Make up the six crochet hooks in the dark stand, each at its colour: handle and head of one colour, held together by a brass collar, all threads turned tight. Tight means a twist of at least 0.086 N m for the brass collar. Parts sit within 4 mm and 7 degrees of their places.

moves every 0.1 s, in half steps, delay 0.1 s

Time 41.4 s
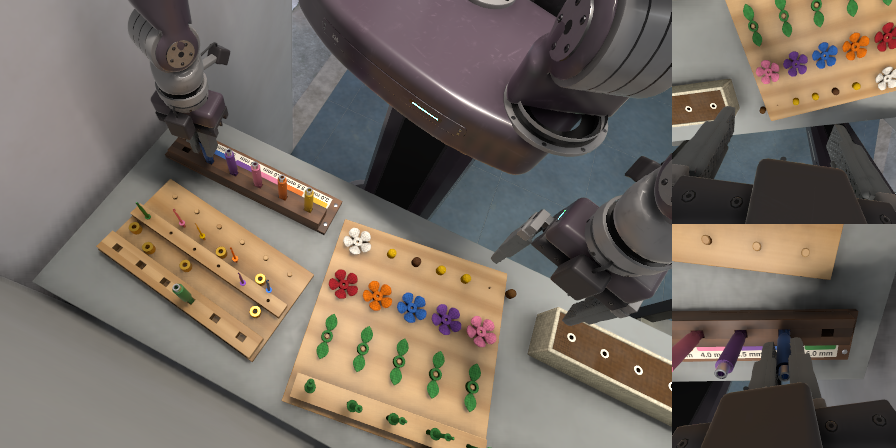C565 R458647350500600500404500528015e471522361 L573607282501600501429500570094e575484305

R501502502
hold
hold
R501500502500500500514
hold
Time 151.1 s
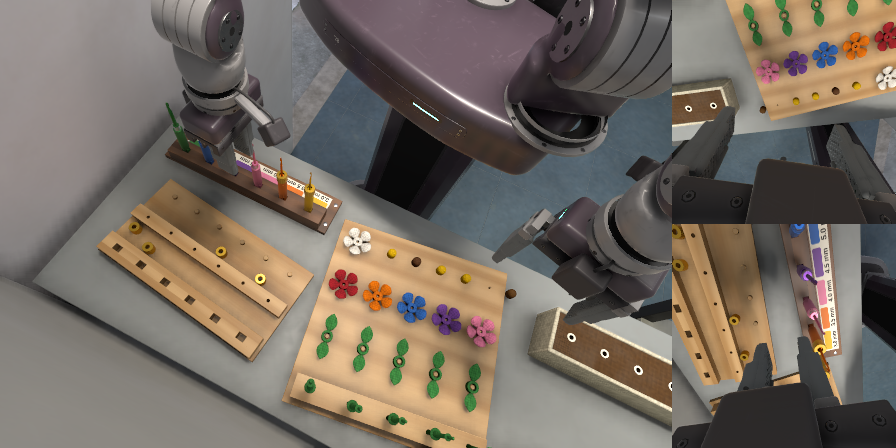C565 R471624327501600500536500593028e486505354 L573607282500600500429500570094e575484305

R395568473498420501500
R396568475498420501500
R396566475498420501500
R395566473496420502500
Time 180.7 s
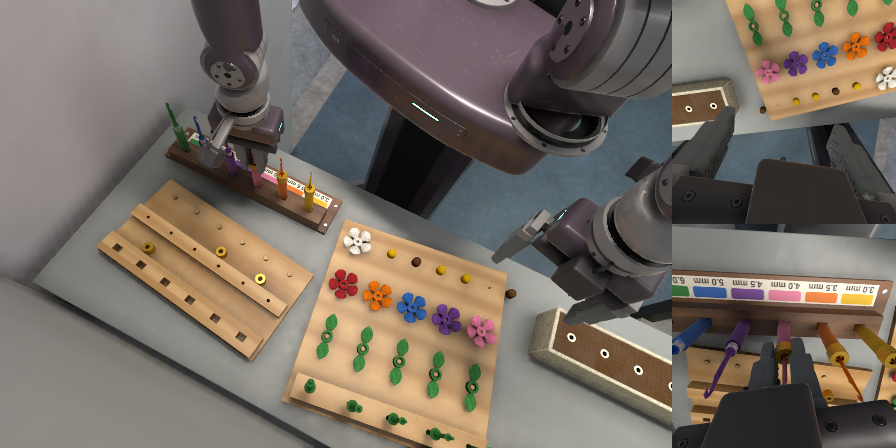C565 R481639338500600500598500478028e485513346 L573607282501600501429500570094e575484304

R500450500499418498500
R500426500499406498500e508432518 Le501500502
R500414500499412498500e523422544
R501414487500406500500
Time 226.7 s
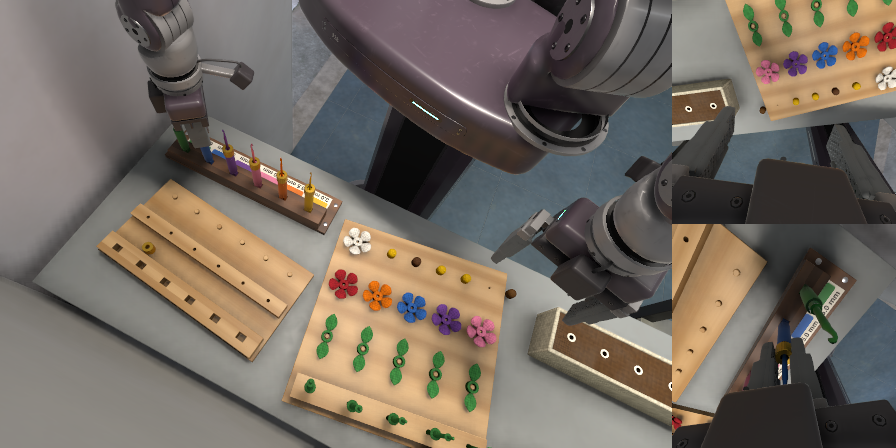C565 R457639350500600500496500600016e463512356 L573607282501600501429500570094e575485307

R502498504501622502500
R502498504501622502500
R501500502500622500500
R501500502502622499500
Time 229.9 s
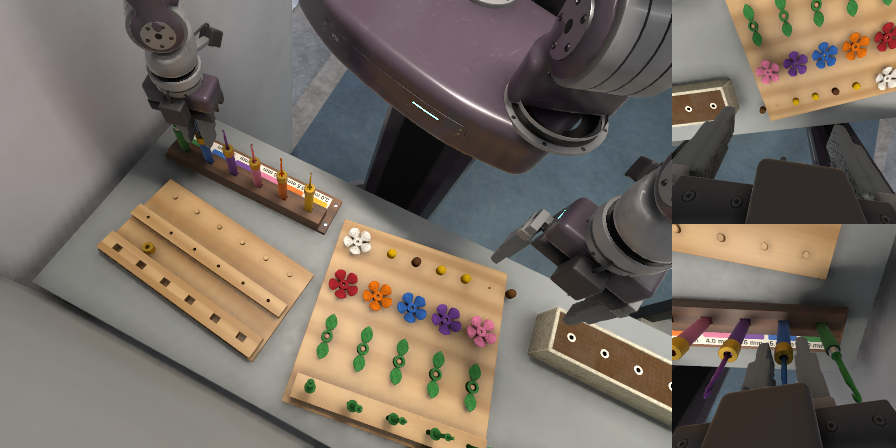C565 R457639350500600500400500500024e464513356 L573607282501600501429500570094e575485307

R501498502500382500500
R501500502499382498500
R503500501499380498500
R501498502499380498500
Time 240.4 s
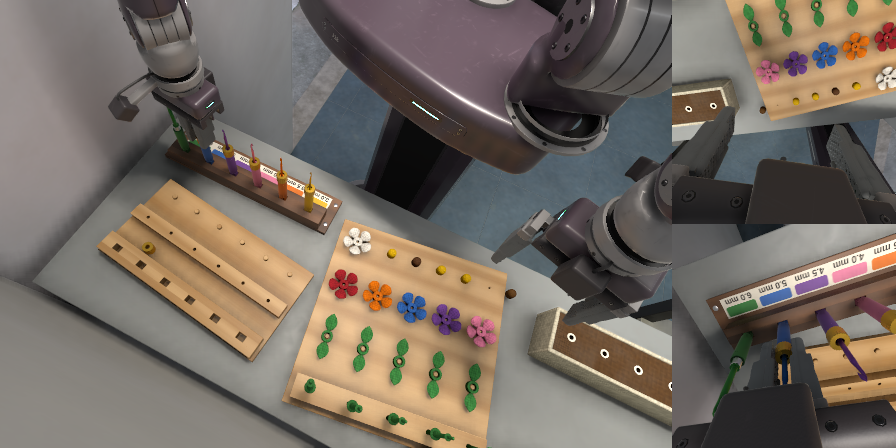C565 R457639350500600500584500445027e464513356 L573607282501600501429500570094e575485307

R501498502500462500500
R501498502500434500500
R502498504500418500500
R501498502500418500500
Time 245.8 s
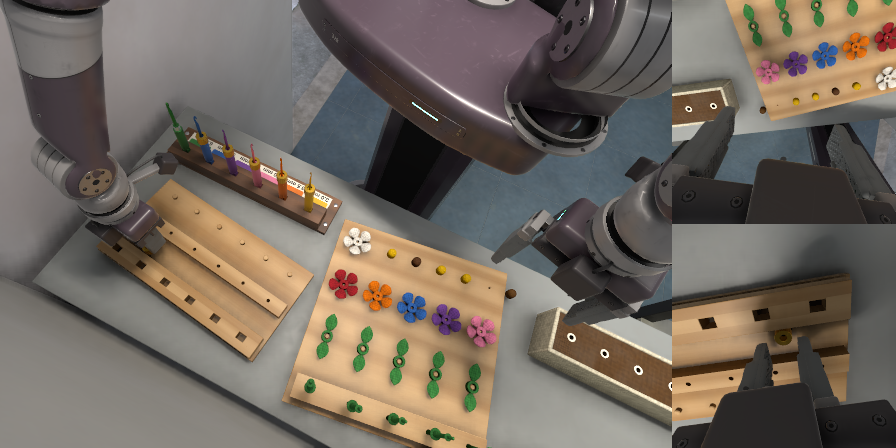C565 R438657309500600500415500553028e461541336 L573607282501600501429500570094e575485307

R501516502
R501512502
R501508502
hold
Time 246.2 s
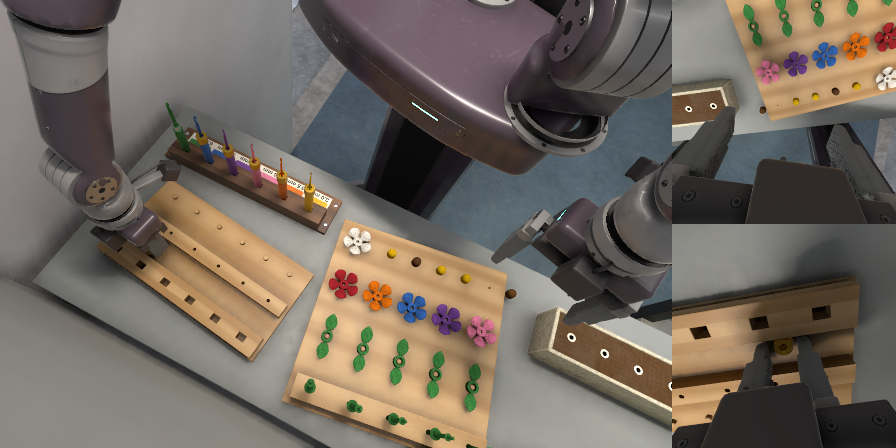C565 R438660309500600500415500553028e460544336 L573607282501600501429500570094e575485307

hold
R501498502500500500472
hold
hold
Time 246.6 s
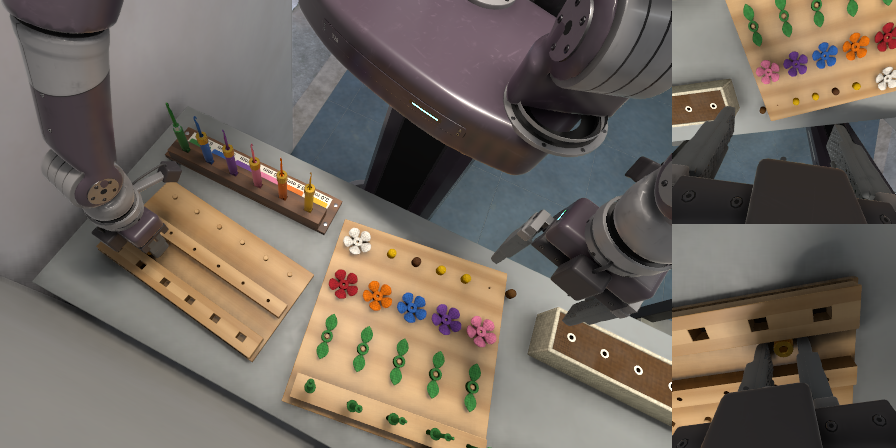C565 R438661309500600500415500553016e460544336 L573607282501600501429500570094e575485307

hold
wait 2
R501476502
R501450506500496500500
R503422523500480500500
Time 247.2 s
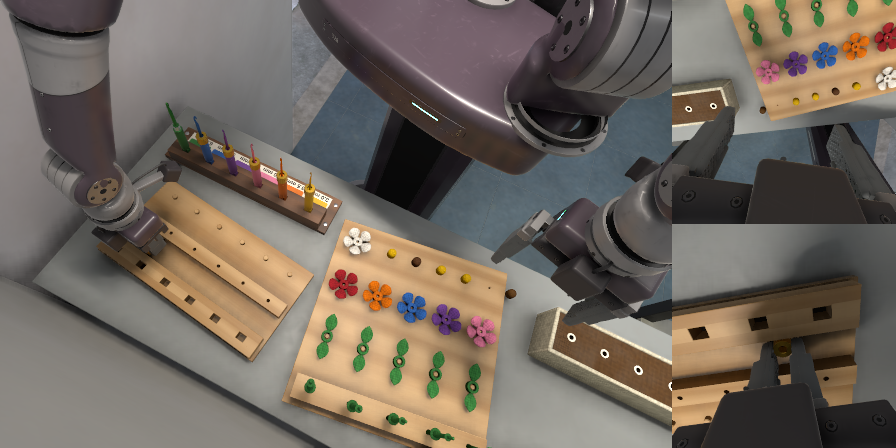C565 R438658309500600500415500553016e461539337 L573607282501600501429500570094e575485307

R507408547500464500500
R510404570500454500500
R514410588502450499500
R515418596501450497500
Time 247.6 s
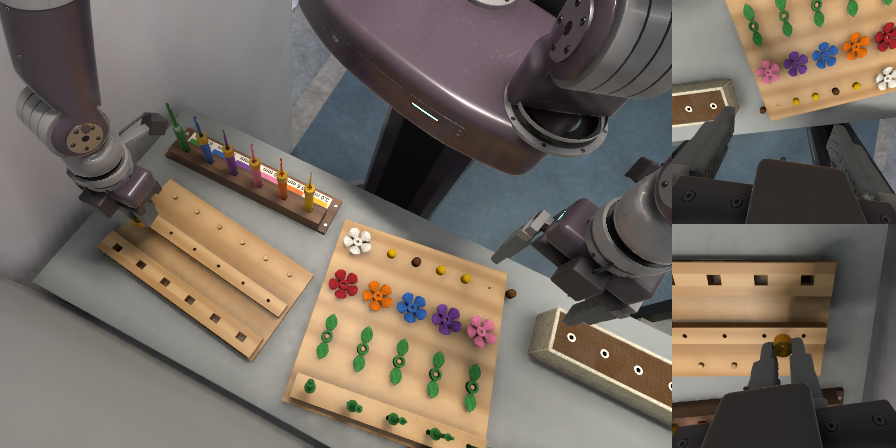C565 R440639319499600499404499530016e463519346 L573607282501600501429500570094e575485307

R515420600501450497500
R515422600502450499500
R515424602502450499500
R516438604504452498500
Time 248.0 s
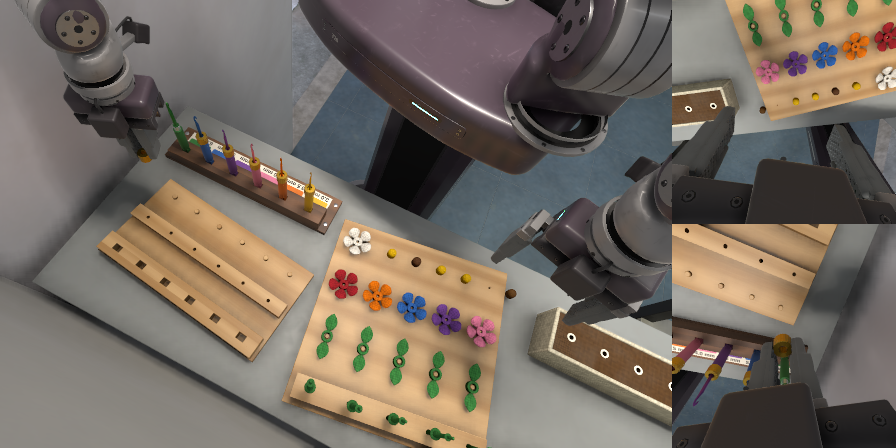C565 R442623339499600499400499494016e467502362 L573607282501600501429500570094e575485307

R515458600504452498500
R512494573502450499500
R506524539502452499500
R502526514502470499500
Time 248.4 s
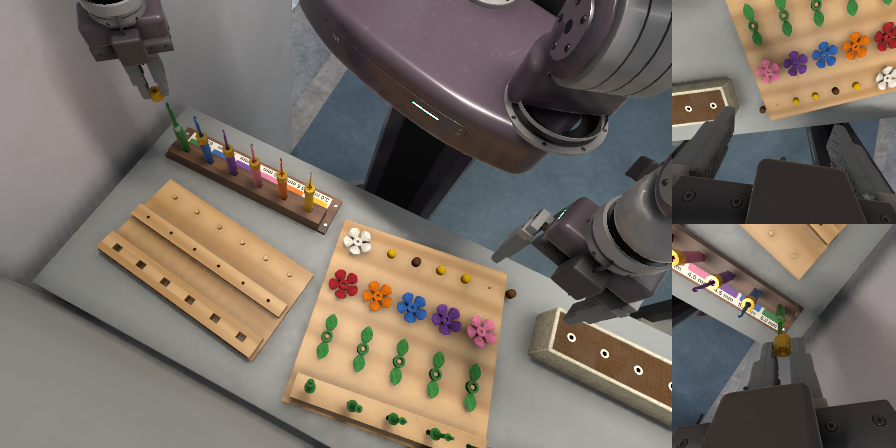C565 R445618356500600499408500460016e468498371 L573607282501600501429500570094e575485307

hold
R501500502
hold
hold
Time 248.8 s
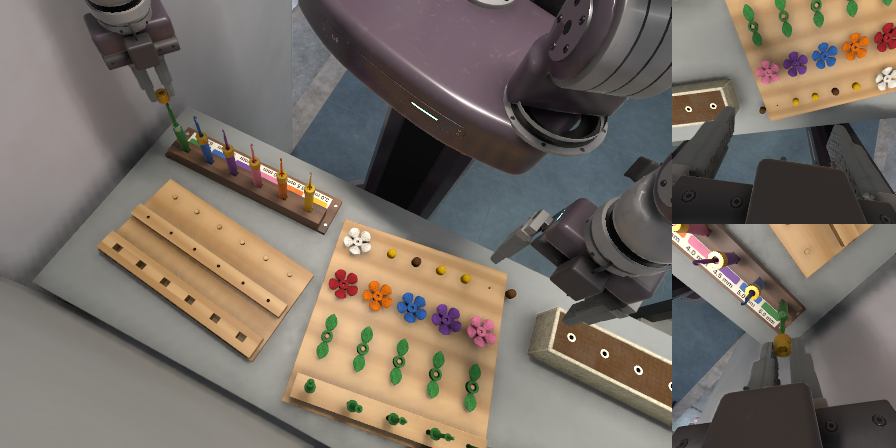C565 R445620357500600500412500452016e467499370 L573607282501600501429500570094e575485307

hold
R502506504
R502514504
R502520504
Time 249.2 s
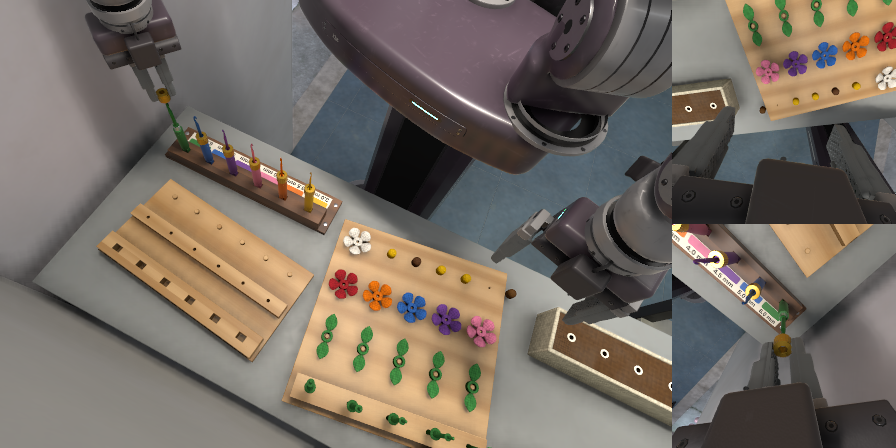C565 R445621358500600500412500452016e466500370 L573607282501600501429500570094e575485307

R502524504
R501534502
R503546501
R501548502
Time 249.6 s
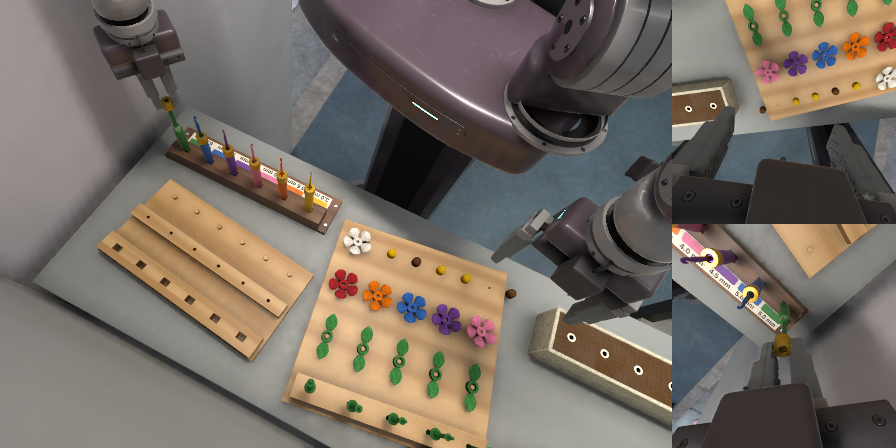C565 R445628358500600500412501453016e461505368 L573607282501600500429500570094e575485307

R501544502
R501532502
R503522501
R503514501
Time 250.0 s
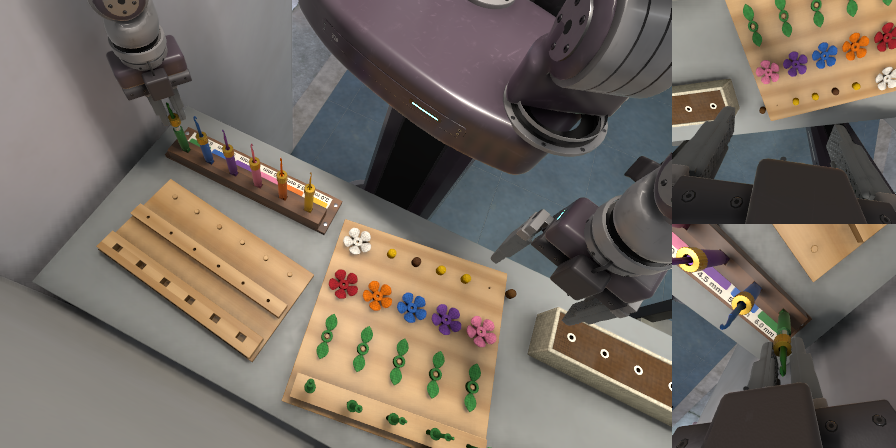C565 R445637358500600500412501453016e457512365 L573607282501600501429500570094e575485307

R501510502
hold
R503504501500500500500
hold
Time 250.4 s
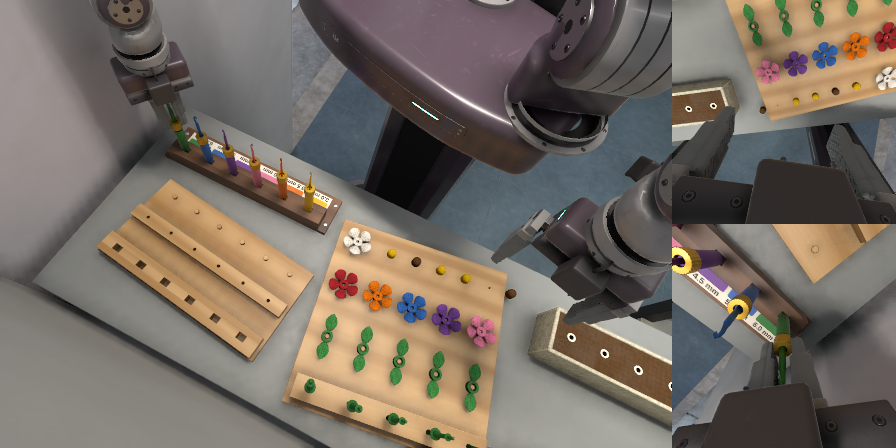C565 R445638358500600500412500453016e457513365 L573607282501600501429500570094e575485307

hold
R504504505500546500500
R508504503500594500500
R510504502502616499500
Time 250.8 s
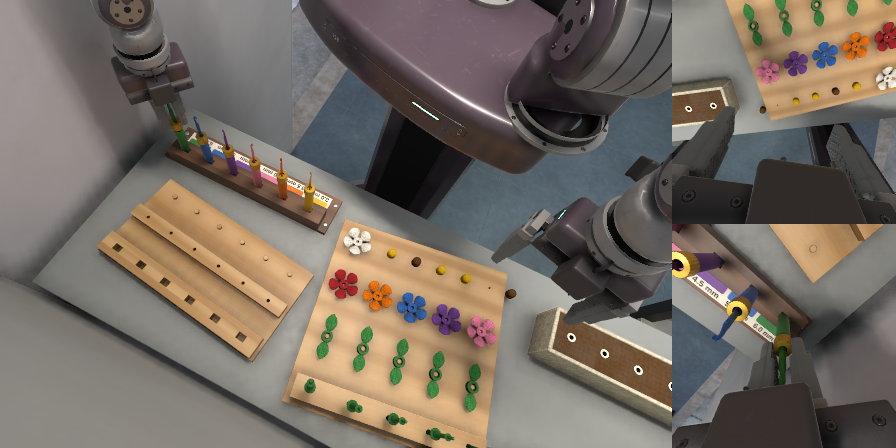C565 R445638358499600499404499472016e457513365 L573607282501600501429500570094e575485307

R509504501502618499500
R509504501502618499500
R508504499502618499500
R507504497502618499500
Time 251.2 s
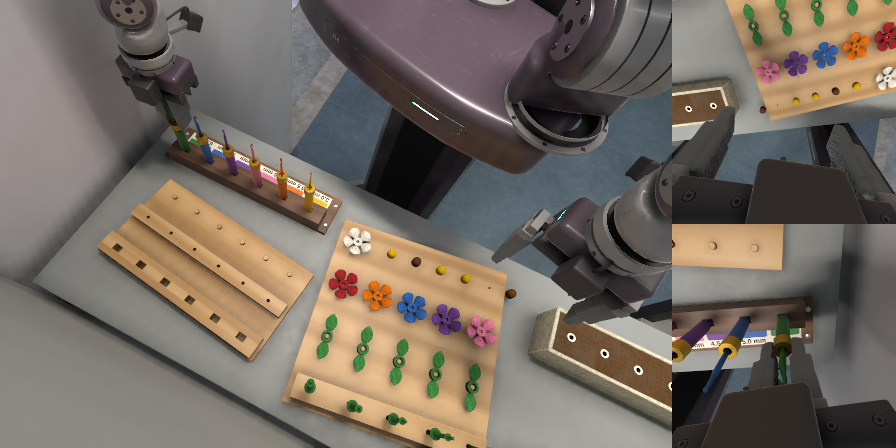C565 R447638358500600499415500553016e456512363 L573607282501600501429500570094e575485307

R507504497502618499500
R505504496502618499500
R502504495502618499500
R500504496503618501500
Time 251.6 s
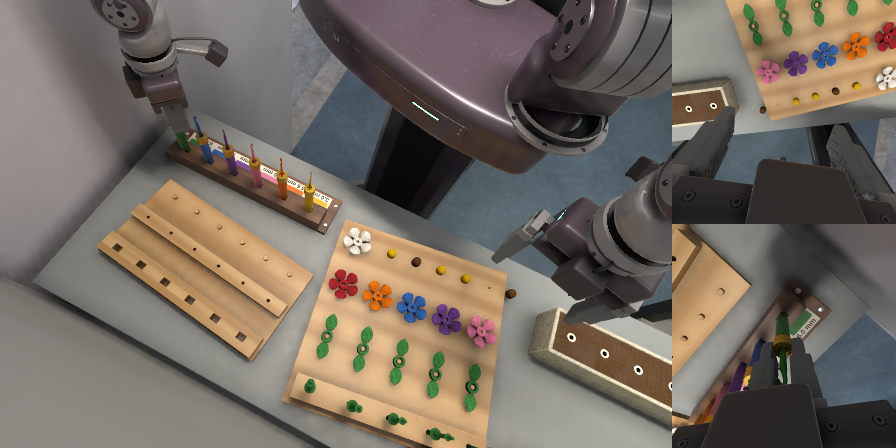C565 R448638356500600500483500599016e455512361 L573607282501600501429500570094e575485307

R500504496503618501500
R498504496500618500500
R497504497500618500500
R495502498500618500500
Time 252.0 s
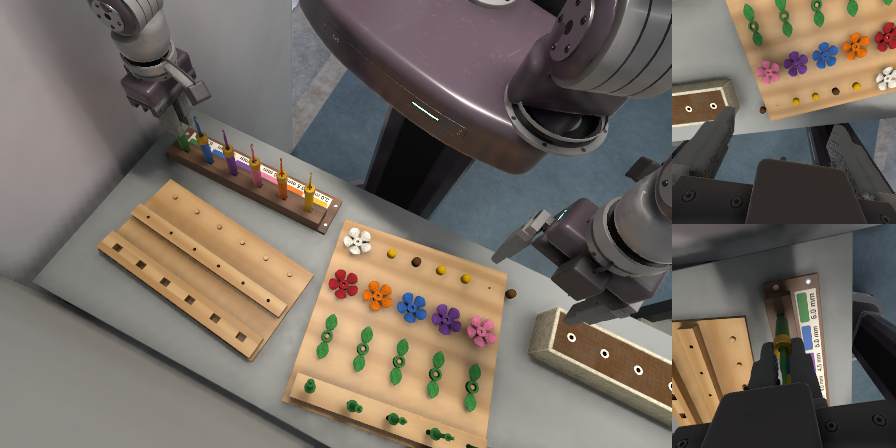C565 R447638355500600499562501578016e455512360 L573607282501600501429500570094e575485307

R495504498502612499500
R497504499502582499500
R498504501502546499500
R501504502500528500500
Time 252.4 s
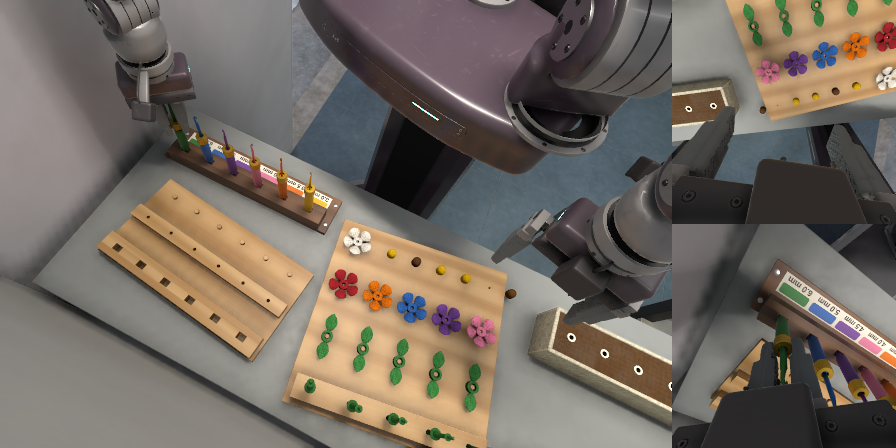C565 R446638354499600500597501522016e454512360 L573607282501600501429500570094e575485307

R501504502499524498500
R501504502499524498500
R501504502499524498500
R501506502502524499500
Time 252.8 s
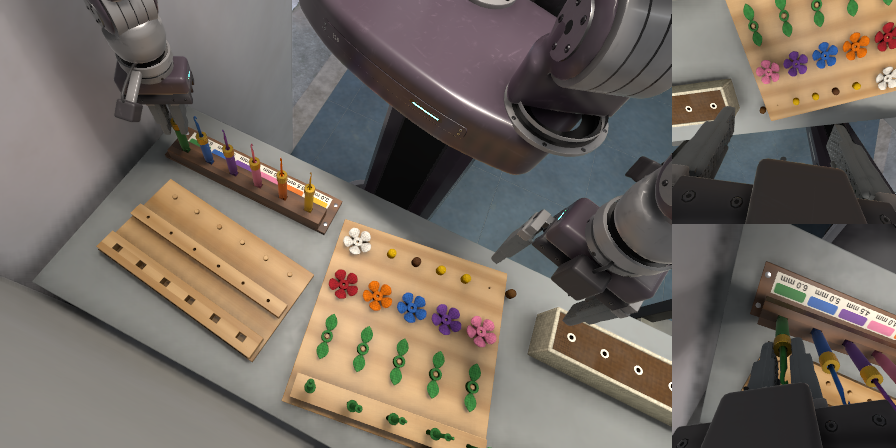C565 R446638354499600499600501505016e454512360 L573607282501600501429500570094e575485307

R501506502502524499500
R501504502499524498500
R498504501499530498500
R494504502499560498500
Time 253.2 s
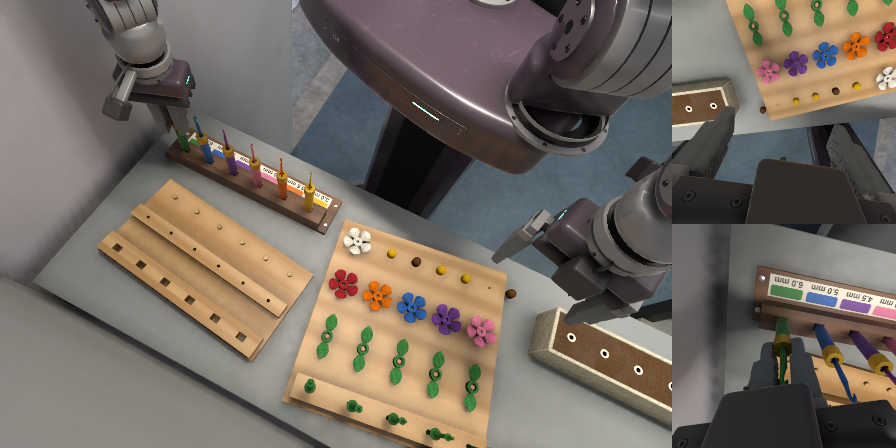C565 R446638354499600499599501488016e454512360 L573607282501600501429500570094e575485307

R494504502501590497500
R494504502502586499500e496504502 Le500500500
R494504501502562499510
R497502503500534500508
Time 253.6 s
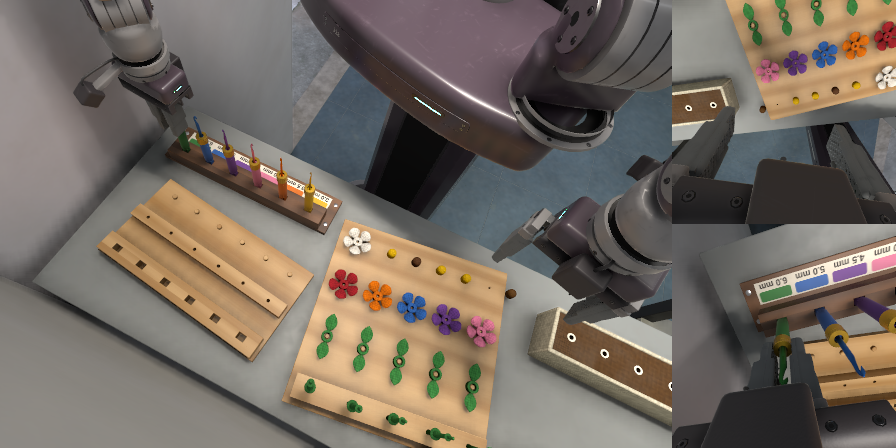C565 R445638355499600500579500439016e453513360 L573607282501600501429500570094e575485306

hold
hold
R502496499500492500500
R506494504500454500500
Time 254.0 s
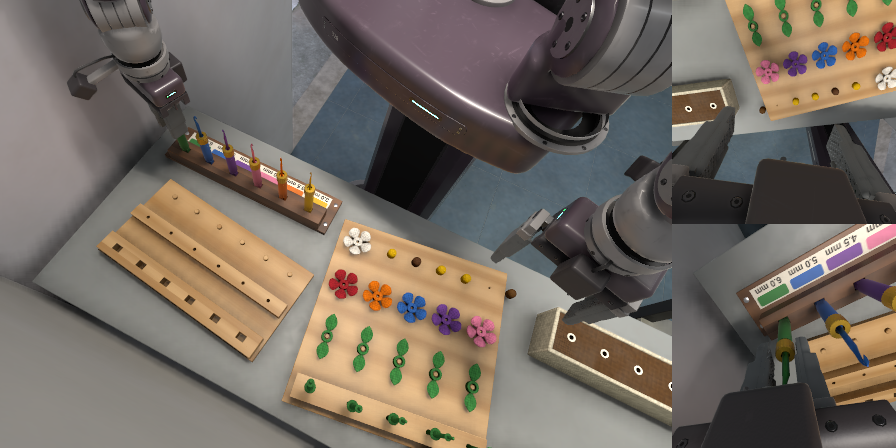C565 R445639355499600499573500432024e453513360 L573607282501600500429500570094e575485307

R510494509499412498500
R508496508499390498500
R504498505500384500500
R503500501500384500500e505502502
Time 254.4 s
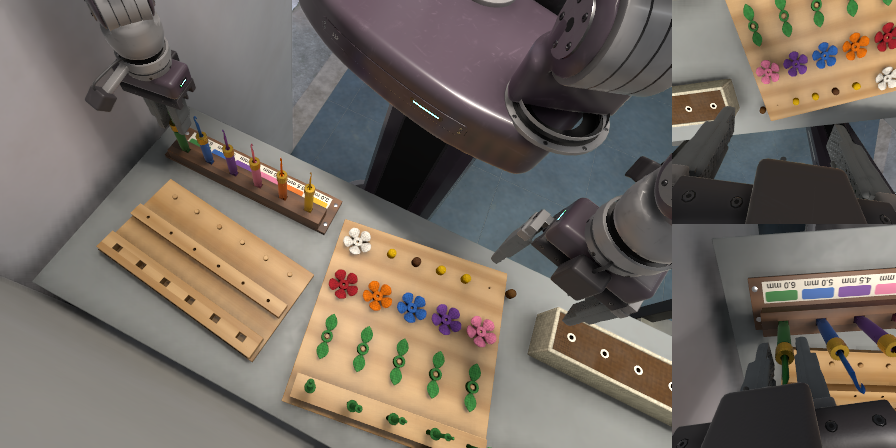C565 R446638356500600500599500488024e453512361 L573607282501600501429500570094e575485307

R503500501500386500500
R503500501499386498500
R501498502499386498500
R501498502499386498500
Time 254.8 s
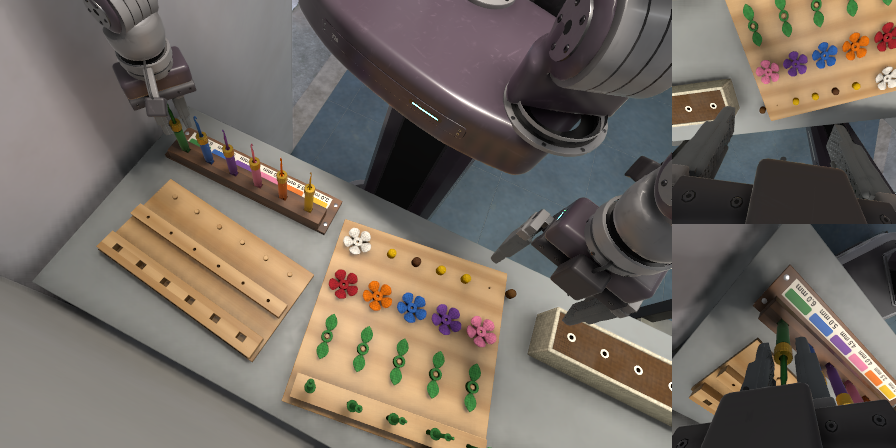C565 R446638356500600500575500566024e453512361 L573607282501600501429500570094e575485308

R501498502500386500500
R501500502500386500500
R503500501500386500500
R503498501499386498500
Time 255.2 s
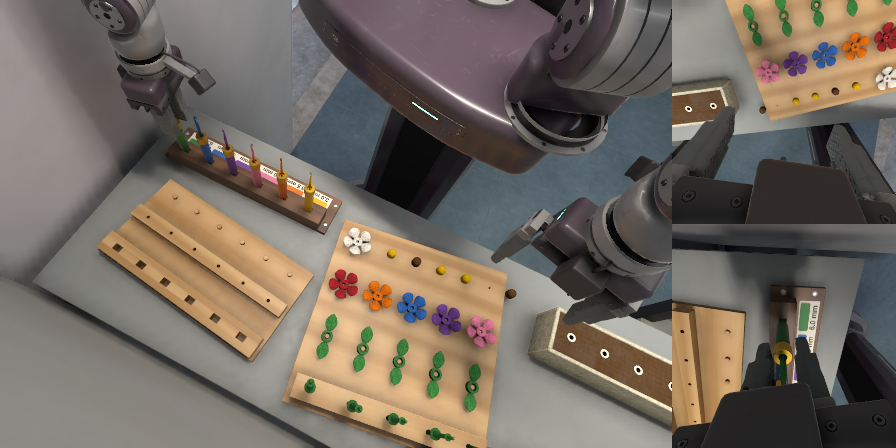C565 R446638356500600500502500600024e453512361 L573607282501600501429500570094e575485308

R501498502499386498500
R502500504500386500500
R501500502498386501500
R503500501500386500500
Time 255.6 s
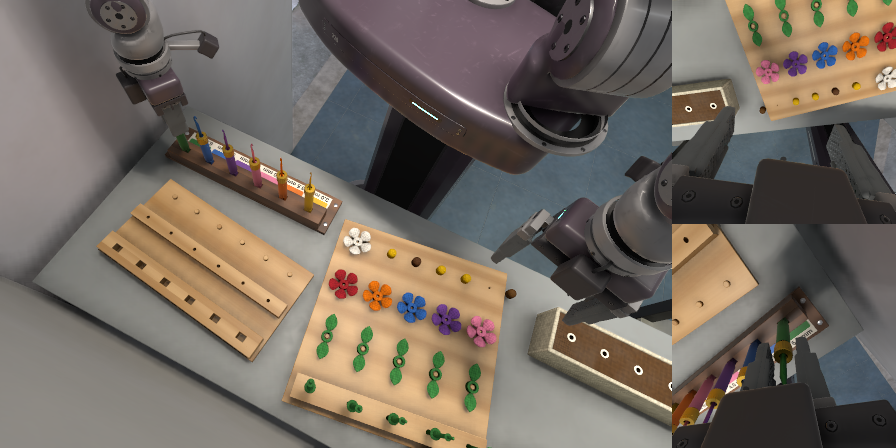C565 R446638356500600500427500569024e453512361 L573607282501600501429500570094e575485308

R503498501500390500500
R503498501500414500500
R501498502500442500476
R501498502500470500500
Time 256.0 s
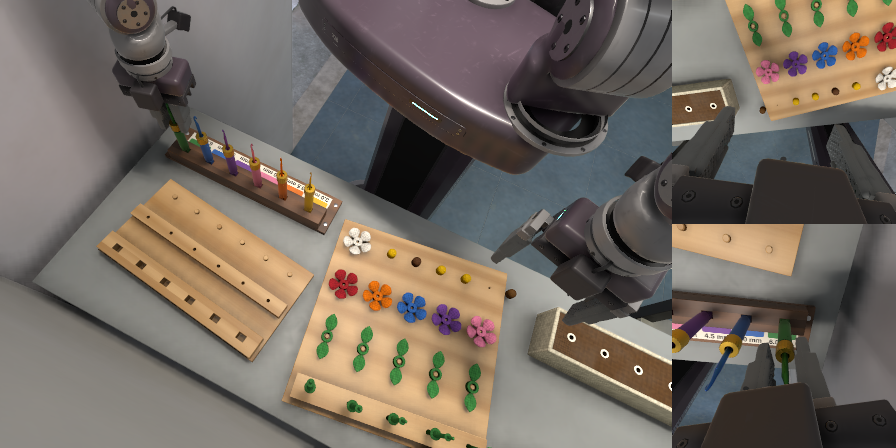C565 R446638356500600500400500505024e453512361 L573607282501600501429500570094e575485308

hold
hold
hold
hold
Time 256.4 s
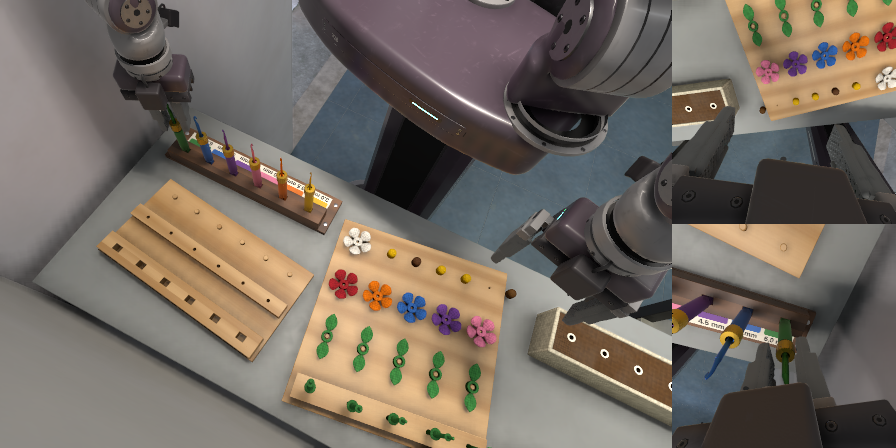C565 R446638356500600500400500497016e454512361 L573607282501600501429500570094e575485308

hold
hold
R501500502500546500500
R501500502500592500500
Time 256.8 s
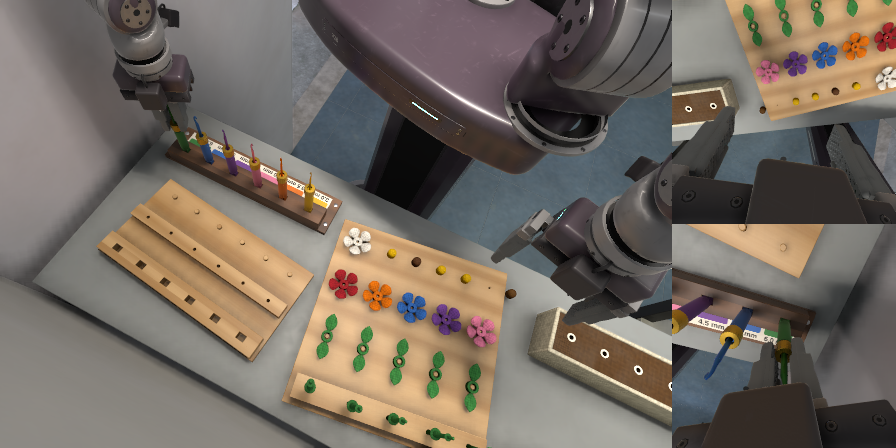C565 R446638356500600500400500500016e454512361 L573607282501600501429500570094e575485308

R501500502501614502500
R501500502501616502500
R501500502501614502500
R501500502501614502500
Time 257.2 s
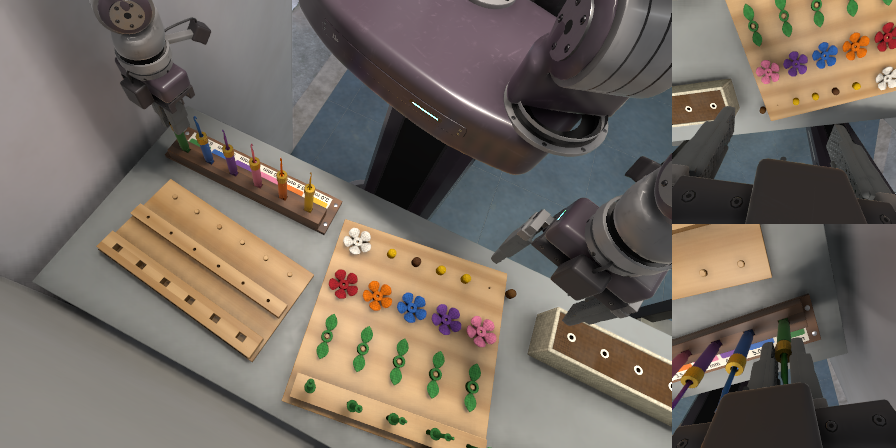C565 R446638356500600500431500573016e453512361 L573607282501600501429500570094e575485307

R501500502501614502500
R502500504502614499500
R502500504502614499500
R502500504503614501500
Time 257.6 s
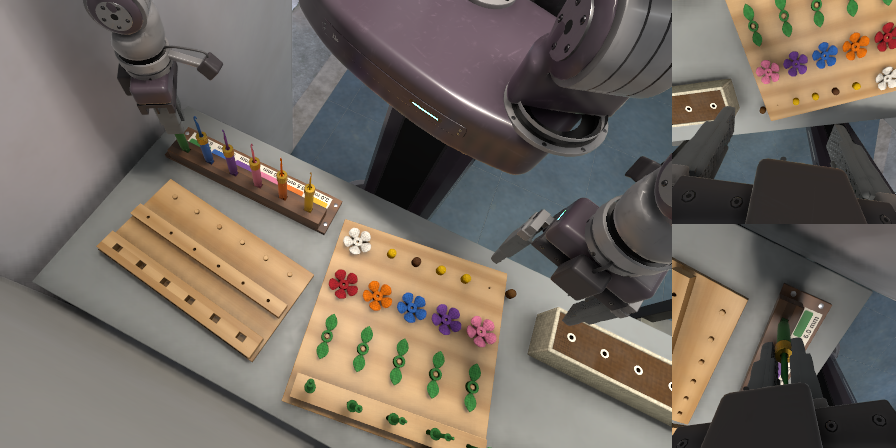C565 R446638356500600499508500600016e453512361 L573607282501600501429500570094e575485307

R503500503503614501500
R503500503503614501500
R503500503503614501500
R503500503502614499500
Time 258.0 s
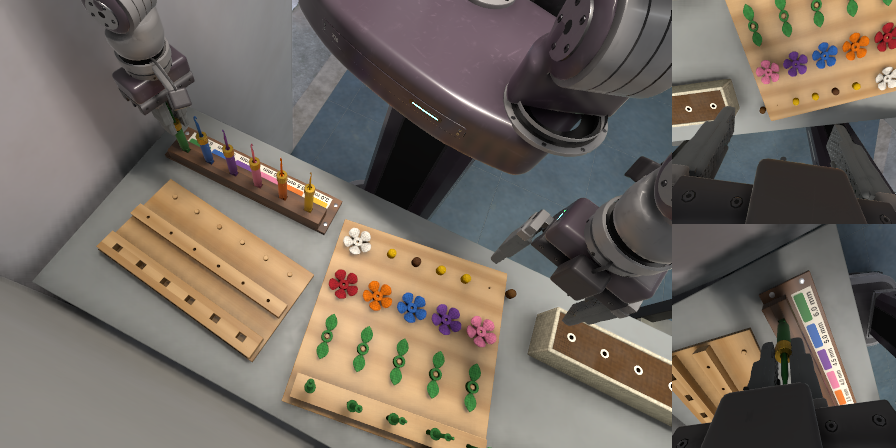C565 R446638356500600500579500561016e453512361 L573607282501600501429500570094e575485308

R502500504500614500500
R502500504500614500500
R503500503502614499500
R503500503503610501500
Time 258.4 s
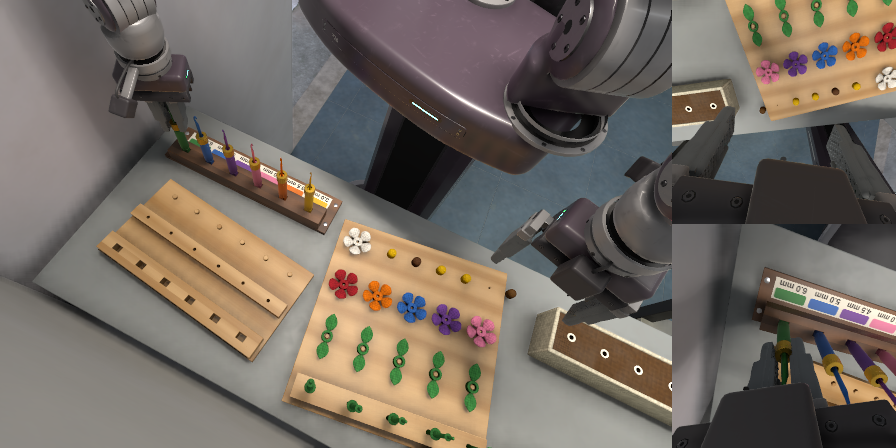C565 R446638356500600499599500483016e453512361 L573607282501600501429500570094e575485307

R503500503503588501500
R502500504502560499510
R502500504500530500508
hold
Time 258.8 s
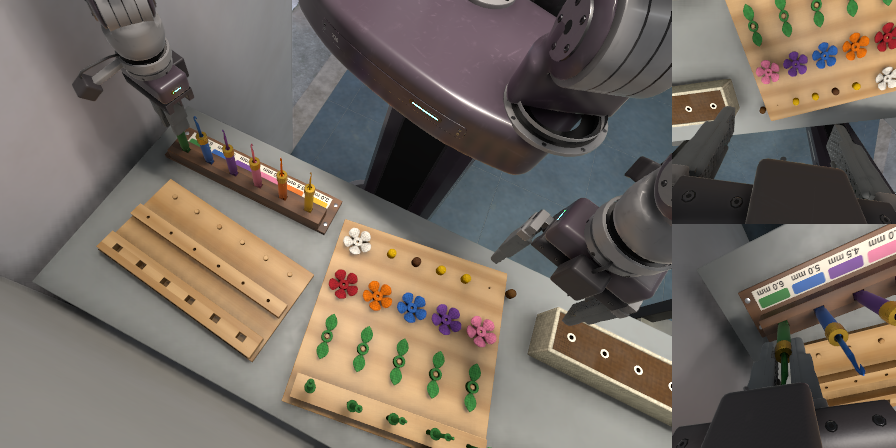C565 R446639356500600500574500432026e453513361 L573607282501600501429500570094e575485308

hold
R502498499500492500500
R502498499500454500500
R501498502500410500500
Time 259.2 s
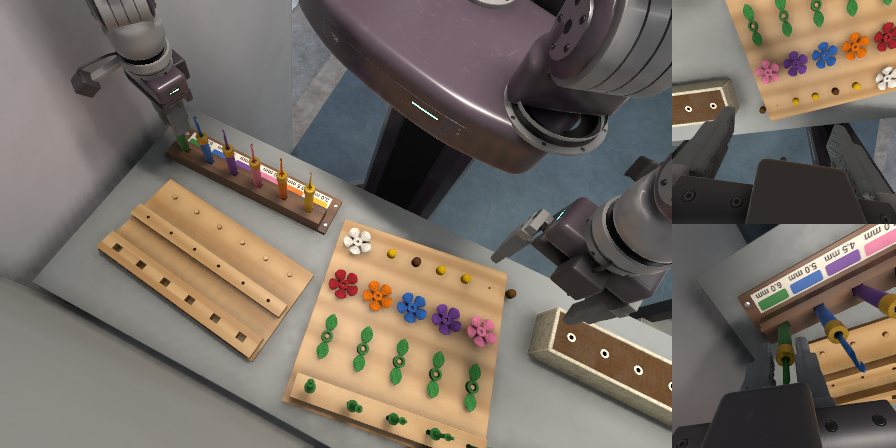C565 R446639356500600500576500435024e453513361 L573607282501600501429500570094e575485308

R501498502500388500500
R501498502500386500500
R501498502499386498500
R501498502499386498500
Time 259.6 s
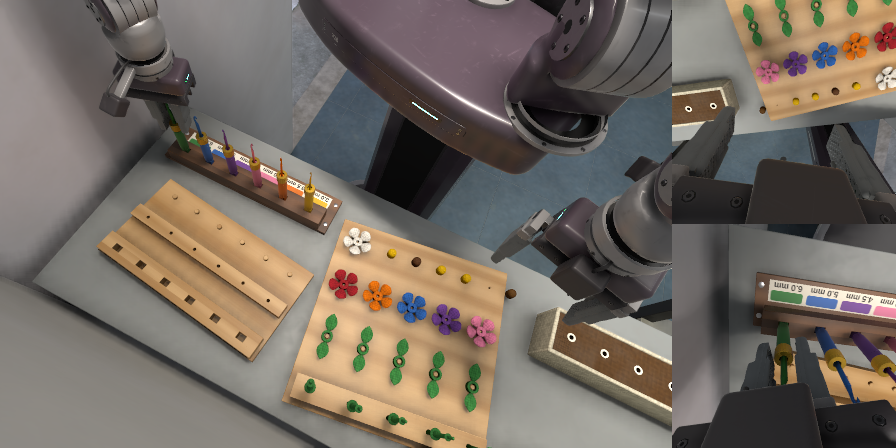C565 R446639356500600500600500508024e453512361 L573607282501600501429500570094e575485308

R503498501499386498500
R503500501499386498500
R503500501499386498500
R501498502500386500500
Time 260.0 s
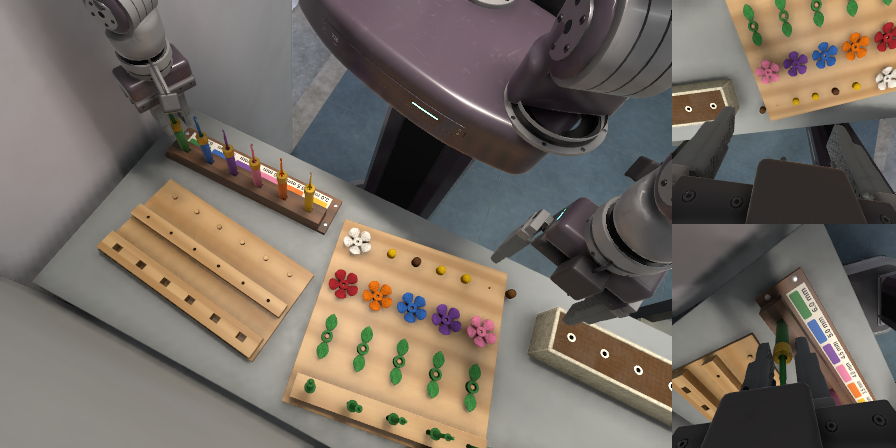C565 R446639356500600500560500580024e453513361 L573607282501600501429500570094e575485308

R501498502498386501500
R501498502500386500500
R503500501499386498500
R503500501499386498500
